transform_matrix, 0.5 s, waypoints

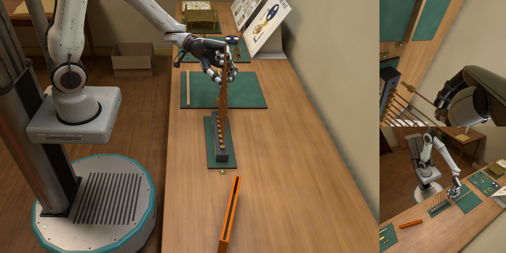R 612 1 181, 23 -96 -16, 96 25 -14, 0, tips 21 57 176, 34 77 177, 8 77 178, -14 61 79, -31 60 72. Base. Camera 497 -870 743, 0 74 -67, 100 1 1
matrix: -0.173 0.958 0.229 0.612 0.121 0.252 -0.960 0.001 -0.977 -0.139 -0.159 0.181; gripper: 0.000; thumb: 0.021 0.057 0.176; index: 0.034 0.077 0.177; middle: 0.008 0.077 0.178; ring: -0.014 0.061 0.079; little: -0.031 0.060 0.072
base: 0.000 0.000 0.000

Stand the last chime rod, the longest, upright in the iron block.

matrix: -0.017 0.994 0.110 0.603 -0.003 0.110 -0.994 -0.009 -1.000 -0.018 0.001 0.171; thumb: 0.022 0.069 0.171; index: 0.032 0.071 0.175; middle: 0.008 0.071 0.175; ring: -0.014 0.062 0.079
